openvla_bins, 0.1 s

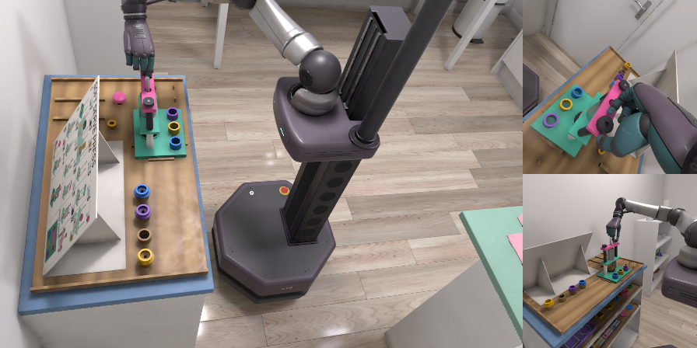R -322 -292 1262, -18 58 79, 32 80 -51, 24, tips 15 20 125, 15 74 126, 6 43 74, -10 40 66, -21 39 60. Base. Camera 1116, 17 -58 -79

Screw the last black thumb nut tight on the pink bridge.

128 128 128 128 128 127 64 128 128 128 128 128 128 128 128 128 128 128 128 128 128 128 128 128 128
